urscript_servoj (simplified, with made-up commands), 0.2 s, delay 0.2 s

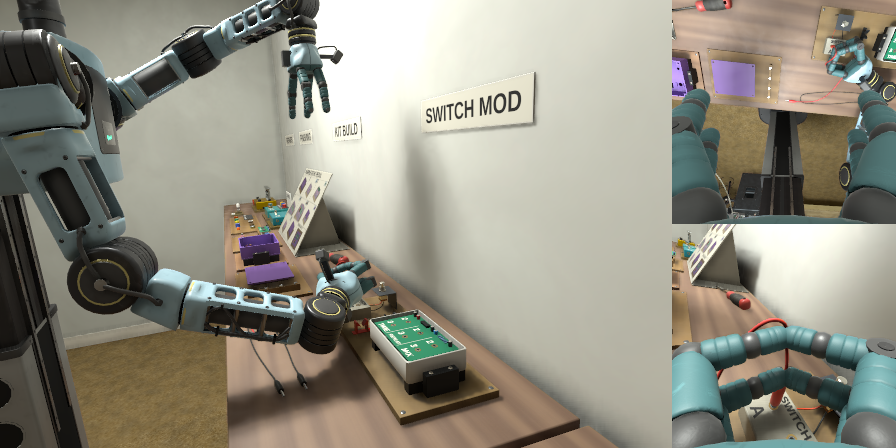R joints 7 3 11 65 103 -68 -37, 533 -139 93, 59 81 4, 77 -57 28, 0, tips 19 -3 109, 19 6 110, -19 6 110, -19 -5 110. L joints 119 2 -102 55 -60 98 -38, 518 -4 438, 0 0 -100, 0 -100 0, 112, tips 19 66 131, 19 -66 131, -19 -66 131, -19 66 131. Torso joints 826. Base. Camera 235 -852 361, 35 91 -21, 92 -37 -7
right: servoj([0.1151, 0.0581, 0.1921, 1.1288, 1.7895, -1.1882, -0.6442])
right: rq_move(255)
right: set_thumb([0.019, -0.003, 0.109])
right: set_index([0.019, 0.006, 0.110])
right: set_middle([-0.019, 0.006, 0.110])
right: set_ring([-0.019, -0.005, 0.110])
left: servoj([2.0798, 0.0309, -1.7867, 0.9574, -1.0451, 1.7112, -0.6629])
left: rq_move(0)
left: set_thumb([0.019, 0.066, 0.131])
left: set_index([0.019, -0.066, 0.131])
left: set_middle([-0.019, -0.066, 0.131])
left: set_ring([-0.019, 0.066, 0.131])
set_torso([0.826])
set_base([0.000, 0.000, 0.0000])

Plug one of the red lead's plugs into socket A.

right: servoj([0.1530, 0.0573, 0.2003, 1.0262, 1.7997, -1.2063, -0.7059])
right: set_thumb([0.019, 0.011, 0.096])
right: set_index([0.019, -0.014, 0.090])
right: set_middle([-0.019, -0.014, 0.090])
right: set_ring([-0.019, 0.015, 0.090])
left: servoj([2.0745, 0.0202, -1.7885, 0.9339, -1.0464, 1.7159, -0.6747])
set_base([0.000, 0.000, 0.0001])
